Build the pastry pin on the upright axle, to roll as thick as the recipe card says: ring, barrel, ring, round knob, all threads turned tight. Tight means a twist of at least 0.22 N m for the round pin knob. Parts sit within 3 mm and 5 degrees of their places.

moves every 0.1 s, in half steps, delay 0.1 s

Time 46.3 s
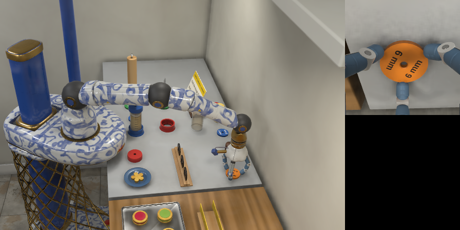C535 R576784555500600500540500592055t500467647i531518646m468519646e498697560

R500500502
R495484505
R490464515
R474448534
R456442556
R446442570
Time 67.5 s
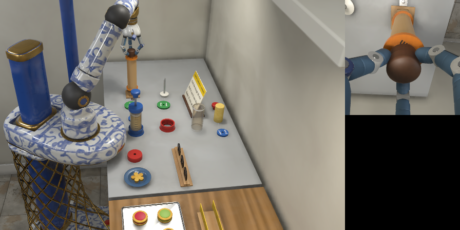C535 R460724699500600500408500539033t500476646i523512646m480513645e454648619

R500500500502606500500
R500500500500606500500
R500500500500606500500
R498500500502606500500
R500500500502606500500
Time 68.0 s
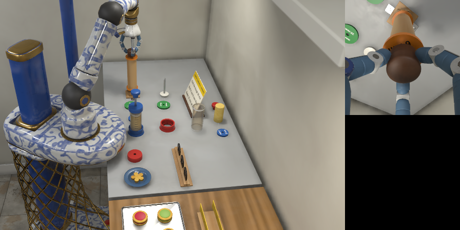C535 R460724699500600500484500599033t500476646i523512646m480513645e448645620

R500500500500606500500
R500500500500604500500t501522489i471485483m525484485
R500500500502606500500
R500500500502606500500
R500500500502606500500
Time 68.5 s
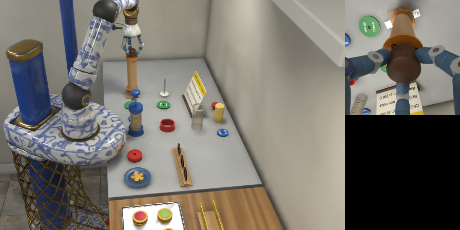C535 R460724699500600500574500567033t500477646i522513646m479512646e443644622

R500500500502606500500t501522489i470484482m527484484
R500500500500606500500
R500500500500606500500
R500500500502606498500
R500500498502606498500
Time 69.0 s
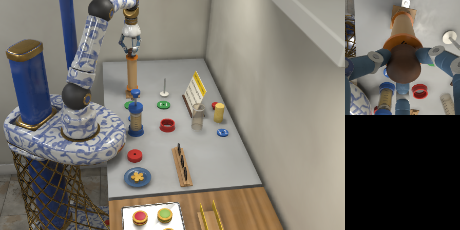C535 R460724699500600500596500473033t500477646i522513646m479512646e438643623

R500500498500606500500
R500500500500606500500
R500500500500604500500
R498500500502606500500
R500500500502598498500
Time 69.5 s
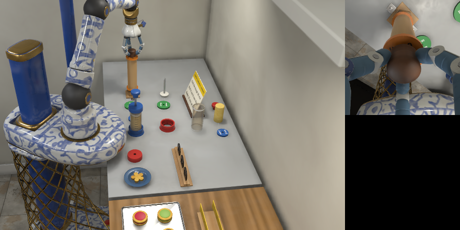C535 R460724699500600500529500404033t500477646i522513646m479512646e433643625

R500500500500562498500
hold
hold
R500500500500500500500
Rt501517492i477487488m521488489
R500500498500498502500t500506498i492495497m507496497
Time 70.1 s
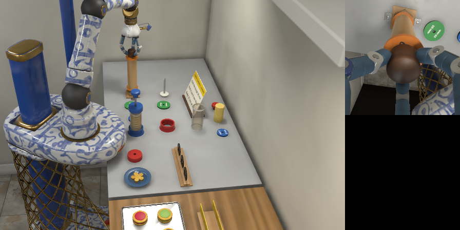C535 R460724699501600500482500402033t500477646i522513646m479512646e431643625

R502500498500492502500t500499500i501500500m499500500
R502500500500470500500t500499500i501501500m499501500
R500500500500444500500t500499500i501501500m499501500
R500500500500418500500t500498500i502501500m499501500
R500500500500400500500t500497500i502500500m498502500
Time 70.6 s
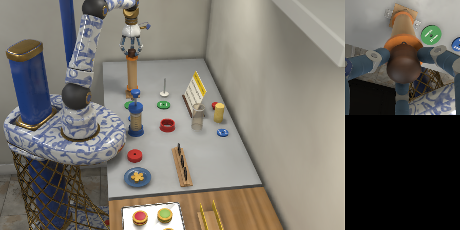C535 R460724699500600500505500400038t500474646i524515646m477513646e433643625

R500500500500394500500i502500500
R500500500500392500500i501500500
R500500500500392500500t500499500
R500500498500392502500t500498500m499500500
R500500498500392502500
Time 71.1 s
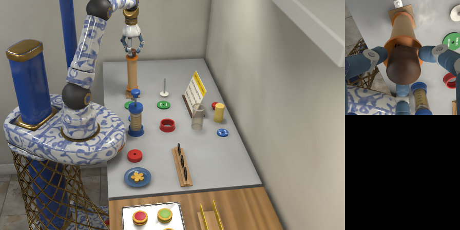C535 R460725699500600500586500449043t500471646i526515646m475515646e437643623

R500500500500392500500m499500500
R500500500500392500500i501500500m499501500
R500498500500394500500
R502498500500394500500
R500500500500392500500
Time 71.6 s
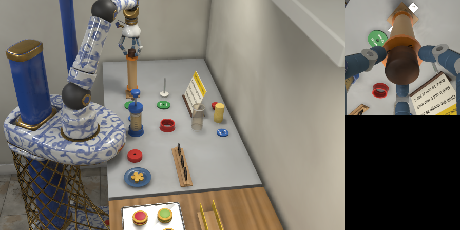C535 R460725699500600500589500547045t500470646i527515646m473515646e442644622

R500500500500392502500
R500500498500392502500
R500500500500392500500
R500500500500394500500
R500498500500392500500
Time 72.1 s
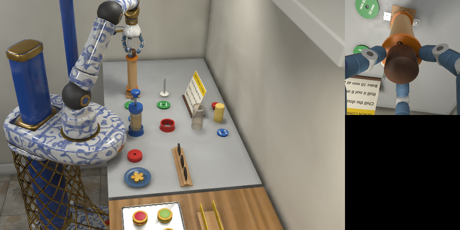C535 R460725699500600500506500600045t500470646i527515646m473516646e448645621

R500498500500392500500
R500500500500394500500
R500500500500392500500
R500500498500392500500
R500500498500392500500
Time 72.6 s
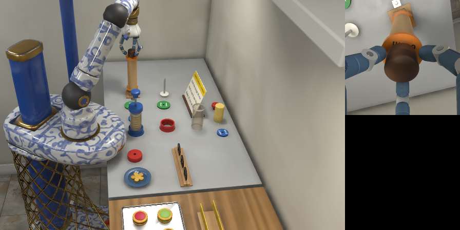C535 R460724699500600500418500557045t500470646i527515646m473516646e454648619

R500500500500394500500
R500500500500394500500
R500500500500392500500
R500500500500392500500
R500498500500392500500
